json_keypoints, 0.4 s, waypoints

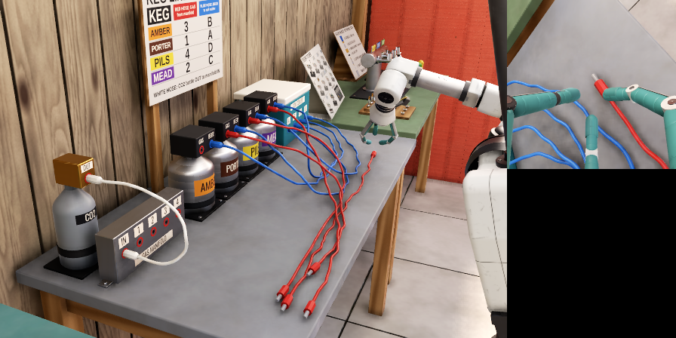R 545 -694 78, 28 -60 -75, -33 67 -66, 31, tips 0 -22 199, 19 11 200, -18 11 199. Base. Camera 35 956 643, 48 -80 -37, -86 -52 0
{"arm": {"points": [511.2, -621.8, 167.9, 553.4, -711.0, 95.0, 536.9, -676.9, 61.4], "thumb": [0.0, -21.9, 199.4], "index": [18.7, 11.2, 199.8], "middle": [-18.4, 11.0, 199.4]}, "base": [0.0, 0.0, 0.000]}

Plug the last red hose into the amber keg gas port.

{"arm": {"points": [519.3, -632.6, 101.2, 561.8, -722.1, 28.8, 545.3, -687.9, -5.1], "thumb": [0.0, -21.7, 199.4], "index": [19.4, 11.7, 199.9], "middle": [-18.1, 10.9, 199.4]}, "base": [0.0, -0.1, 0.000]}
